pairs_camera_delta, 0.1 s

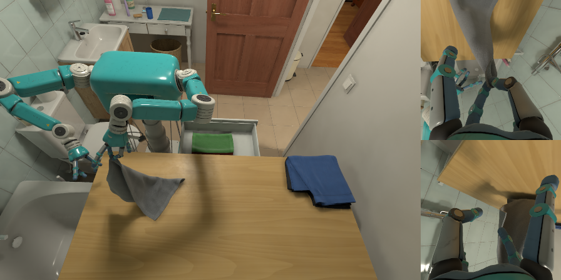R -554 149 934, 46 88 13, 89 -45 -13, 42, tips 0 -28 123, 94 0 111, 0 27 123, -90 0 114. L -369 66 772, -35 80 48, 80 52 -28, 0, tips 0 4 122, 75 0 122, 0 -5 125, -75 0 122. Base. Camera 1881, 4 -57 -82

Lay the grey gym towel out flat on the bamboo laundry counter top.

R: position x=+16 y=+5 z=-5 rotation rx=-1.7 ry=-1.1 rz=-5.9 grip=+1 thumb thumb_x=+0 thumb_y=+0 thumb_z=+0 index index_x=+3 index_y=+0 index_z=-3 middle middle_x=+0 middle_y=+0 middle_z=+0 ring ring_x=-4 ring_y=+0 ring_z=-3 | L: position x=+0 y=+0 z=+0 thumb thumb_x=+0 thumb_y=-23 thumb_z=-19 index index_x=+0 index_y=+0 index_z=+0 middle middle_x=+0 middle_y=+38 middle_z=-38 ring ring_x=+0 ring_y=+0 ring_z=+0 | base forward=+0 left=+0 turn_left=+0.0
